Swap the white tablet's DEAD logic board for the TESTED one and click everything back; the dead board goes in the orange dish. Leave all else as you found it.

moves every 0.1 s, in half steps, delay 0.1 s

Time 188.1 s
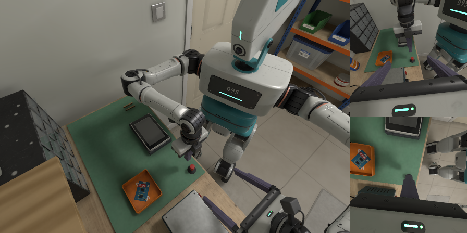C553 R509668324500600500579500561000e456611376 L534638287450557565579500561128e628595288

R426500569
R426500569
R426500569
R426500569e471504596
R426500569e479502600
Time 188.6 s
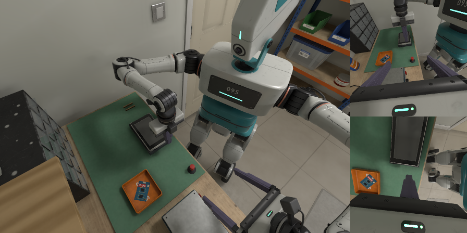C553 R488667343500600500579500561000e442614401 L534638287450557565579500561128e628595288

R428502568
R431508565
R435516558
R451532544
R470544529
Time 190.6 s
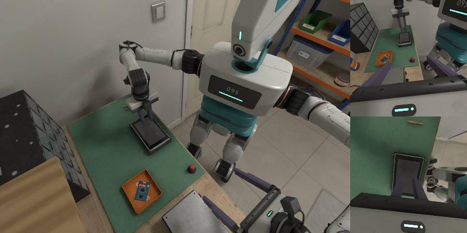C553 R463665370500600500579500561039e440617439 L534638287450557565579500561128e628595288

R494438527e505482509
R496450520502500499500e501492502
R496464514e500494500
R496482508
hold
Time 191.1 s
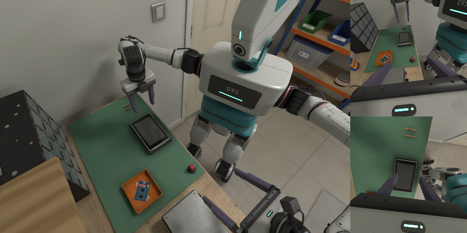C553 R462649376500600500579500561077e441613442 L534638287450557565579500561128e628595288

hold
hold
hold
hold
hold
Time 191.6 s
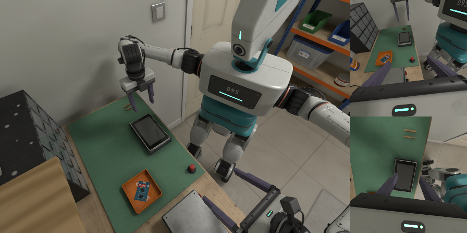C553 R461648377500600500579500561077e441613442 L534638287450558565579500561128e628595288

hold
hold
hold
hold
hold
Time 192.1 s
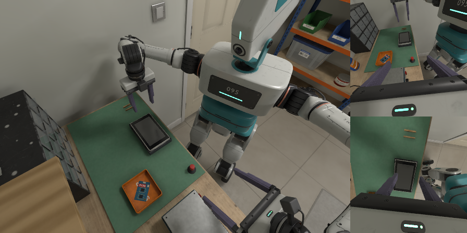C553 R461648377500600500579500561077e441613442 L534638287450558565579500561128e628595288

done
